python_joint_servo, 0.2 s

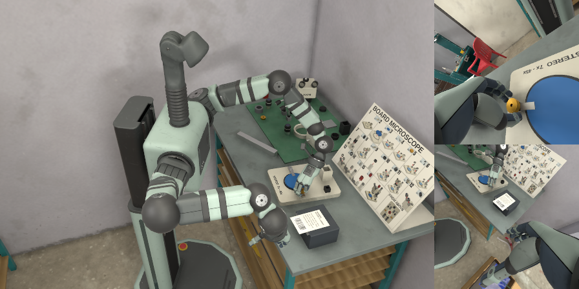R joints 163 57 27 107 64 -49 -75, 378 -307 253, -48 5 -88, 71 60 -35, 81, tips 13 -10 103, 18 89 104, 3 90 105, -11 90 102. L joints 114 10 9 81 -30 -51 -102, 477 117 43, -1 1 -100, 49 87 0, 31, tips 12 -17 104, 20 -62 105, 5 -60 105, -8 -34 51. Torso joints 704. Base. Camera 432 -1028 1209, -19 75 -64, 98 21 -4
right.servo_j([2.837, 0.988, 0.473, 1.860, 1.110, -0.858, -1.302])
right.gripper.move(0.081)
right.move_thumb(0.013, -0.010, 0.103)
right.move_index(0.018, 0.089, 0.104)
right.move_middle(0.003, 0.090, 0.105)
right.move_ring(-0.011, 0.090, 0.102)
left.servo_j([1.996, 0.169, 0.151, 1.419, -0.516, -0.886, -1.774])
left.gripper.move(0.031)
left.move_thumb(0.012, -0.017, 0.104)
left.move_index(0.020, -0.062, 0.105)
left.move_middle(0.005, -0.060, 0.105)
left.move_ring(-0.008, -0.034, 0.051)
torso.move(0.704)
base.move(0.000, 0.000, 0.000)

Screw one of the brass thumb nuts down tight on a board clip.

right.servo_j([2.836, 0.987, 0.473, 1.859, 1.110, -0.858, -1.302])
right.move_middle(0.003, 0.089, 0.105)
left.servo_j([2.091, 0.267, 0.169, 1.663, -0.402, -0.510, -1.536])
left.move_thumb(0.012, -0.018, 0.104)
left.move_index(0.019, -0.061, 0.105)
left.move_middle(0.005, -0.061, 0.105)
left.move_ring(-0.008, -0.034, 0.055)
